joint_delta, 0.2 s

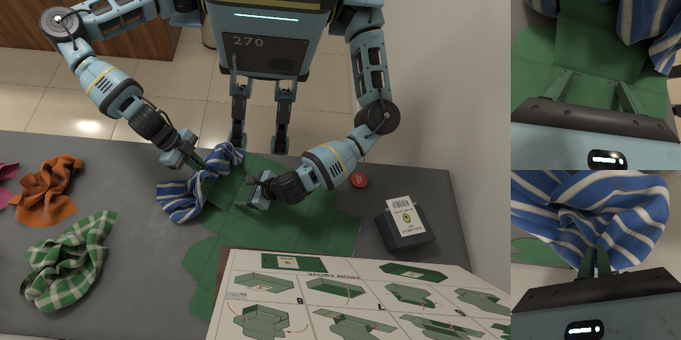R joints 111 53 -109 110 -77 36 -27, 484 -145 113, 18 61 -77, -96 29 1, 8. L joints 84 20 -84 71 108 -58 -67, 507 -21 18, -17 -65 -74, -97 25 0, 80. Torso joints 467. Base. Camera 858 29 896, -44 -2 -90, -10 99 3

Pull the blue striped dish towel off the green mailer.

R506580521524543546431501 L497496494494494501501501 B500500500
